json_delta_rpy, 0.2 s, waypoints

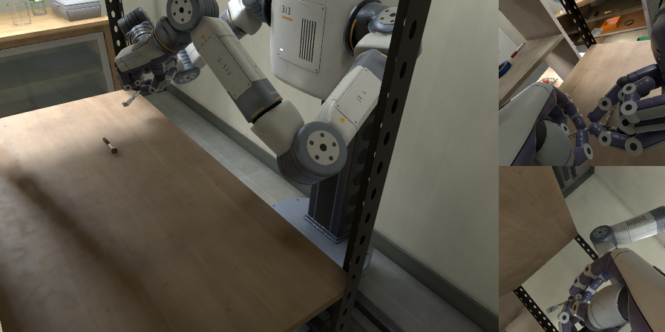R 513 -51 961, 72 69 -7, -67 65 -35, 1, tips 16 38 124, 24 55 125, 6 53 125, -10 40 58, -21 41 53. L 536 -32 949, 3 -19 -98, -78 60 -14, 0, tips 18 -39 106, 19 -52 108, 6 -45 63, -10 -42 56, -22 -42 51. Camera 787 706 1279, -48 -67 -56, -81 58 1

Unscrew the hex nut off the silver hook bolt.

{"right": {"position": {"x": -1.2, "y": 0.2, "z": 0.0}, "rotation": {"roll": -21.3, "pitch": -17.9, "yaw": 5.7}, "grip": 0.00, "thumb": {"thumb_x": 1.2, "thumb_y": 10.7, "thumb_z": -3.2}, "index": {"index_x": -1.3, "index_y": -4.1, "index_z": -1.6}, "middle": {"middle_x": 0.2, "middle_y": -4.3, "middle_z": -2.1}, "ring": {"ring_x": 0.0, "ring_y": 0.4, "ring_z": -0.6}, "little": {"little_x": 0.2, "little_y": 0.2, "little_z": -0.6}}, "left": {"position": {"x": 0.1, "y": 0.1, "z": 1.0}, "rotation": {"roll": 7.7, "pitch": 7.3, "yaw": 0.0}, "thumb": {"thumb_x": 3.3, "thumb_y": -14.9, "thumb_z": -7.9}, "index": {"index_x": 3.3, "index_y": 15.7, "index_z": -12.9}, "middle": {"middle_x": 0.0, "middle_y": 0.0, "middle_z": -0.1}, "ring": {"ring_x": 0.5, "ring_y": 1.2, "ring_z": 1.3}, "little": {"little_x": 0.6, "little_y": 0.8, "little_z": 0.7}}}
